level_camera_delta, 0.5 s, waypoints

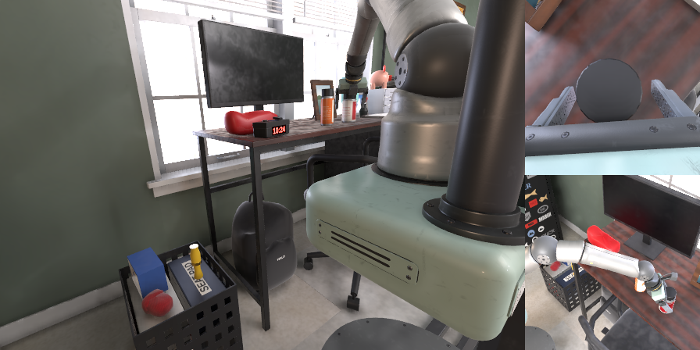R 397 36 1156, 9 85 51, 99 0 -17, 101. Base. Camera 872, -2 29 96, 100 6 0

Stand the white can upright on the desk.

R498486492500500500509 B500500500
